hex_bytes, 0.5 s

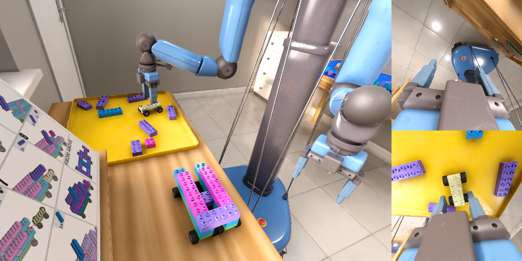R -172 398 802, 0 100 0, -61 0 79, 52. L 336 378 339, 0 100 0, -71 0 70, 94. Base. Camera 472, 4 57 82, 100 -7 0

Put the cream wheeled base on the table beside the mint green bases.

7F8803946800800800734800800800800800800000800800800
